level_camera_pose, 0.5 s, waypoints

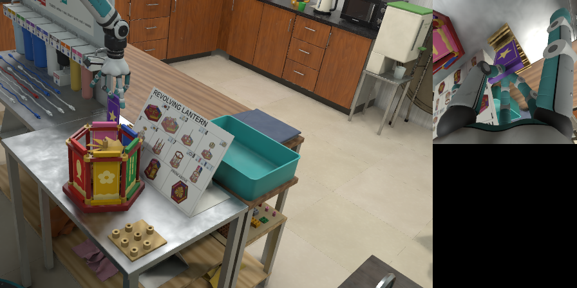R -285 699 1469, 0 100 0, 71 0 70, 7, tips 0 -12 146, 100 -33 139, 6 10 146, -6 10 146, -100 -33 139. Base. Camera 1715, 7 50 86, 99 -14 0
R429675617500600500571500570007t500500500i500500500m500500500r500500500l500500500 B500500500

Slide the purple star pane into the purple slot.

R428663616500600500573500568008t500524482i499501501m488481485r512481484l508502504
